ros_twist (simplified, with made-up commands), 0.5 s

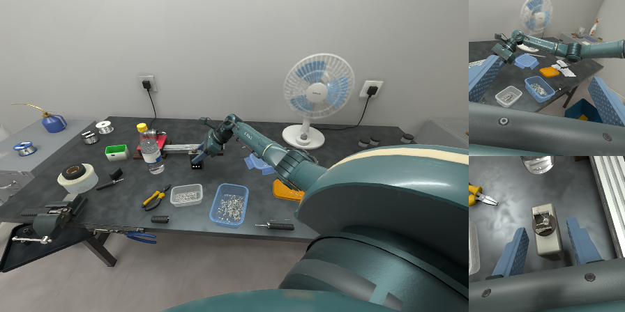R 640 -324 67, 45 58 -68, 80 -61 0, 48. L 473 97 371, -8 -99 -7, -99 7 7, 110. Camera 94 -56 560, 58 -50 -64, -66 -76 0

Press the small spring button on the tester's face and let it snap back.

right_twist: {linear: {x: -0.041, y: -0.053, z: 0.139}, angular: {x: 0.00, y: 0.00, z: 0.00}}
right_gripper: {position: 0.060}
left_twist: {linear: {x: 0.000, y: 0.000, z: 0.000}, angular: {x: 0.00, y: 0.00, z: 0.00}}
left_gripper: {position: 0.110}
